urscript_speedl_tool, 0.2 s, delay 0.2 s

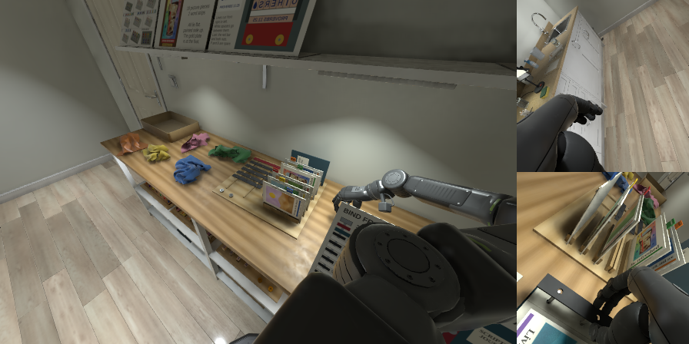R 337 549 438, 0 100 1, -82 0 58, 18, tips 15 30 124, 24 63 125, 6 63 126, -10 43 56, -22 42 51. L -475 275 -136, 0 100 0, 96 0 -29, 96, tips 15 12 123, 21 -106 124, 4 -106 125, -13 -107 122, -28 -104 102. Base. Head -43 39. Camera 618, 0 62 78, 100 0 0

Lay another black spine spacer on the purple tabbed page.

speedl(in_tool([-0.003, 0.000, 0.012, 0.00, 0.00, 0.00]), a=5) # right
rq_move(248) # right
set_thumb([0.000, 0.000, 0.000]) # right
set_index([0.000, 0.000, 0.000]) # right
set_middle([0.000, 0.000, 0.000]) # right
set_ring([0.000, 0.000, 0.000]) # right
set_little([0.000, 0.000, 0.000]) # right
speedl(in_tool([0.000, 0.000, 0.000, 0.00, 0.00, 0.00]), a=5) # left
rq_move(0) # left
set_thumb([0.000, 0.000, 0.000]) # left
set_index([0.000, 0.000, 0.000]) # left
set_middle([0.000, 0.000, 0.000]) # left
set_ring([0.000, 0.000, 0.000]) # left
set_little([0.000, 0.000, 0.000]) # left
set_base([0.000, 0.000, 0.00])
set_head([0.00, 0.00])
